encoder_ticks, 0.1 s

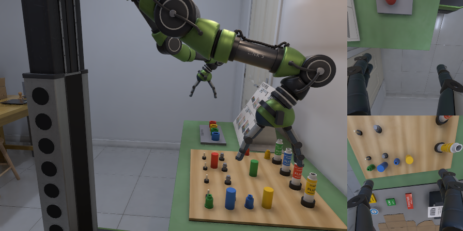R joints 6 44 33 -4 -116 -6, 619 -283 168, 0 0 -100, 100 0 0, 126, tips 0 -75 146, 12 74 147, -12 74 147. L joints 41 32 53 -28 -115 -46, 442 594 168, 0 0 -100, -100 0 0, 126, tips 0 75 145, 12 -74 147, -12 -74 147. Torso joints 835. Base. Camera 440 -892 433, -11 96 -26, 99 12 2
2115,2545,2418,2000,730,1975,126,0,-75,146,12,74,147,-12,74,147,2513,2411,2657,1734,740,1524,126,0,75,145,12,-74,147,-12,-74,147,835,0,0,2048

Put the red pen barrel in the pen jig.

2115,2546,2416,2000,730,1976,126,0,-74,146,12,73,147,-12,73,147,2513,2411,2656,1734,740,1524,126,0,75,145,12,-74,147,-12,-74,147,835,0,0,2048
